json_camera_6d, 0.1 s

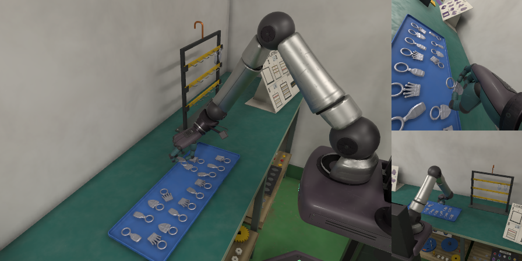R -56 117 1033, -23 83 51, -84 10 -53, 17, tips 17 25 107, 18 68 108, 6 45 63, -10 42 56, -22 42 51. Base. Camera 1496, -1 -84 -54
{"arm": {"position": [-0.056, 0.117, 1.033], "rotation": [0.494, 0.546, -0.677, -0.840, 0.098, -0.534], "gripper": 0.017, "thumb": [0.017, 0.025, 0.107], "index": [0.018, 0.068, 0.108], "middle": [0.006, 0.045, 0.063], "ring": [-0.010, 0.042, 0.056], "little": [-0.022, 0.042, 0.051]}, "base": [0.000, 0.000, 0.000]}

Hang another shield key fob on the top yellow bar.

{"arm": {"position": [-0.029, 0.050, 1.061], "rotation": [0.178, 0.516, -0.838, -0.922, -0.210, -0.325], "gripper": 0.001, "thumb": [0.018, 0.035, 0.103], "index": [0.019, 0.058, 0.103], "middle": [0.006, 0.046, 0.063], "ring": [-0.011, 0.042, 0.056], "little": [-0.021, 0.042, 0.051]}, "base": [0.000, 0.000, 0.000]}
